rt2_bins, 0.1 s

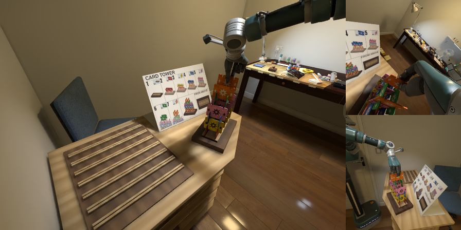R 256 -677 293, -1 -7 -100, -23 -97 7, 0, tips 15 40 124, 24 52 125, 6 53 125, -10 43 56, -22 42 51. Base. Camera 253 30 544, 29 -78 -56, -93 -36 2

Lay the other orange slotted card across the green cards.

0 128 128 125 128 128 128 255 128 128 128 128 128 128 128 128 128 128 128 128 128 128 128 128 128 128
